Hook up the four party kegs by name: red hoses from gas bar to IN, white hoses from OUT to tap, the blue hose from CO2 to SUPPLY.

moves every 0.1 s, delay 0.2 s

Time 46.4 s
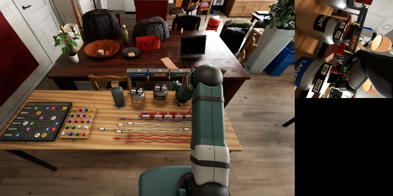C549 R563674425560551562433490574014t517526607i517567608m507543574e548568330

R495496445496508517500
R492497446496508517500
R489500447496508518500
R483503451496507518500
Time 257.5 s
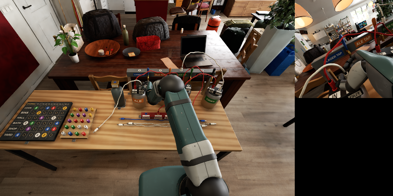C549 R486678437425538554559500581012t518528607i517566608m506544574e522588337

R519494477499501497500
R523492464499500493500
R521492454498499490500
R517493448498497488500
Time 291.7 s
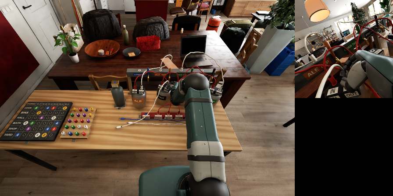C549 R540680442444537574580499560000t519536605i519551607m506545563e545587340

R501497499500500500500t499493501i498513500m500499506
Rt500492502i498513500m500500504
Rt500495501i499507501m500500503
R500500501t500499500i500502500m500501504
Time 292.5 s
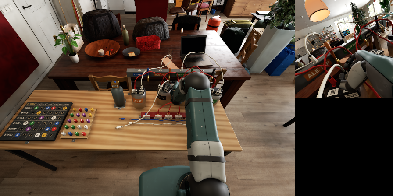C549 R540679442444538574580500560010t517529606i518565607m507544574e545586340

R501500499t500499500i500501500
R505498494500501500500t500497500i500503500
R509495487
R511493473499502498500
R511492460498501497500
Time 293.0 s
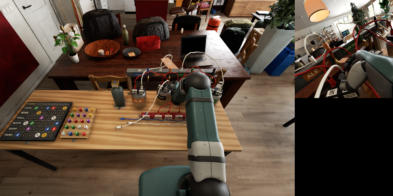C549 R543677438445538575581500559014t517527606i518568607m507544574e546584339

R507492450496500495500
R502494445495499494500
R498495444494498493500
R497496444494497493500m499500501
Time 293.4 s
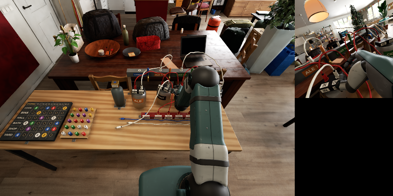C549 R546675417449546572580497559014t517526606i518568607m507544574e548572333

R495497444494497493500
R491498445494496493500
R482502449494493492500
R472507454493490491500
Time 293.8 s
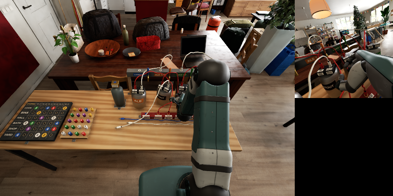C549 R544674397451556567578494563014t517526606i518568607m506544575e548562326

R462512465493487491500m501500500
R454517475493485492500
R448521486494483492500
R446522493495483493500
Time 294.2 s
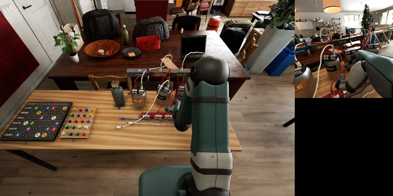C549 R531679381449568552565491575014t517526606i518568607m506544575e541560324

R446522497496483493500
R446522497496483493500
R446522497496483493500
R446522497497483493500
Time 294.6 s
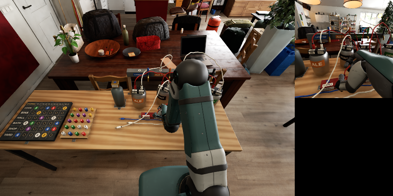C549 R509688378446577535544491589014t517526606i518568607m507544575e529565326

R446522497497483493500
R446522497497483493500
R446522497498484493500
R446522496498484493500
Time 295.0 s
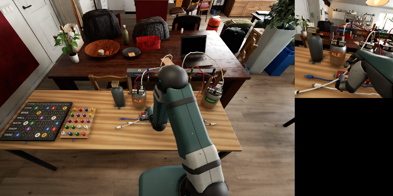C549 R487698377448584519521491597014t517526606i518568607m507544575e516571327

R446522496498484493500
R446522496498484493500
R447522496499485493500
R449522496499486493500
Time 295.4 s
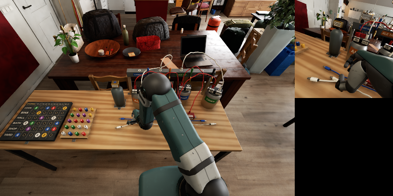C549 R465708375455589505497493600014t517526606i518568607m507544575e503579326

R456525497499488494500
R464529497500490495500
R477532498500494497500
R487531499500497499500
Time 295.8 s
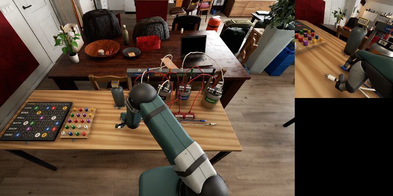C549 R446721373464593496477495597014t517526606i518568607m507544575e494589324

R495526500
R498519500
R500510500500500500500
R501504499
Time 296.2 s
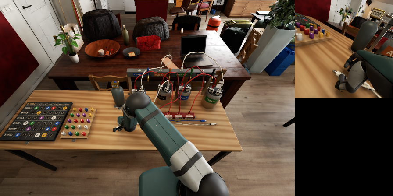C549 R443731373465593495476496597014t517526606i518568607m507544575e491600325

hold
hold
hold
R500507503t500502499i500498499m500500499
R500515506501500499500t500508497i501492497m500500497
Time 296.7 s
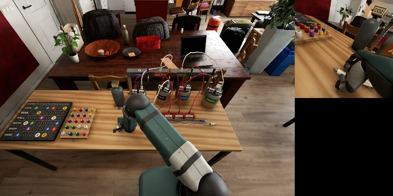C549 R444731373465593495476496597014t517526606i518568607m507544575e490601325

R500518505t500504499i500496499m500500499
R500514502t501510497i501492497m500500498
R500508500500500500500t500497502i499503502m500500502
hold
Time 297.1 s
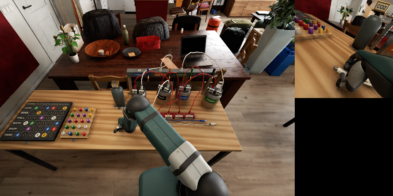C549 R444737374465594495475496597007t517531605i518563606m507544573e490607326

R501501500t500493503i499505503
Rt500496501
Rt499500501i500498500
Rt500503501i501495500
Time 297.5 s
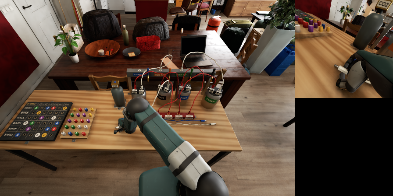C549 R443738374465594496475495597010t518529606i517566608m507544574e490608327

Ri501495500
Rt500504500i501495500
Rt499503500i500495500
Rt499501500i500499500
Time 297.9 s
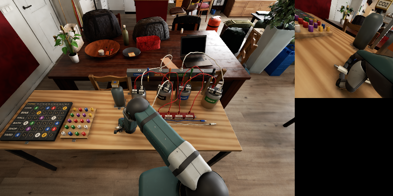C549 R444738374466594495475496597006t518532607i518561608m507544574e490608327

Rt500504497i501494496m500500499
Rt501514492i503485490m500500497
Rt503521487i505479485
R500497500t502517491i503484490m500500497
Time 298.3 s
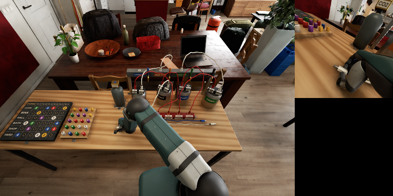C549 R444738374466594495475496597003t518533606i518559607m507544574e490608327

R500492500t501514493i501486493m500500497
R500488500t501510496i502489496m500500497
R500486500i502489495m500500497
R500489500m500500497
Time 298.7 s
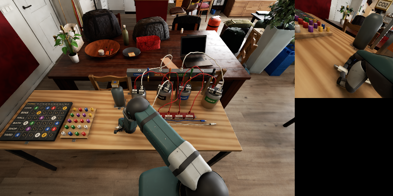C549 R444735374465594495475496597002t518534606i520558608m507544569e490605326

hold
Ri501488493m500500497
hold
Rm500500497
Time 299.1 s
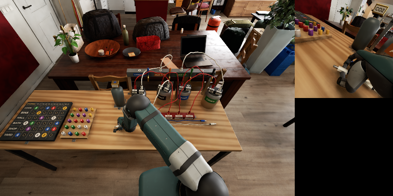C549 R444733374465594495475496597002t518534606i521558608m507544566e491603326

R500499500
hold
Rt503511494m500501499
hold
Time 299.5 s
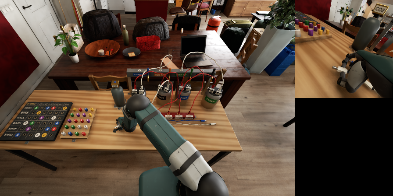C549 R444732374465594495475496597002t518534606i524558608m507544563e491603326

hold
hold
hold
hold
